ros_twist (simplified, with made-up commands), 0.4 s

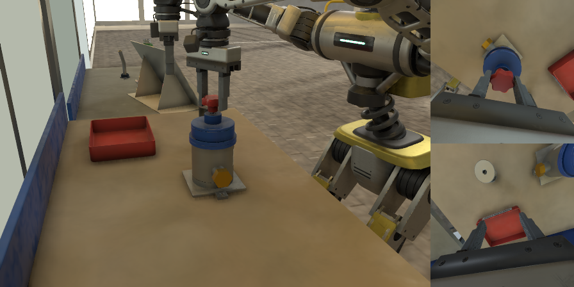R 451 -295 227, 0 0 -100, 35 94 0, 70. L 448 -52 193, 0 0 -100, 36 -93 0, 45. Base. Camera 806 635 417, -43 -82 -38, -88 47 1

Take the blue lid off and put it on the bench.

right_twist: {linear: {x: 0.000, y: 0.000, z: 0.000}, angular: {x: 0.00, y: 0.00, z: 0.00}}
right_gripper: {position: 0.070}
left_twist: {linear: {x: 0.000, y: -0.001, z: 0.002}, angular: {x: 0.01, y: 0.01, z: 2.10}}
left_gripper: {position: 0.035}
cmd_vel: {linear: {x: 0.000, y: 0.000}, angular: {z: 0.000}}
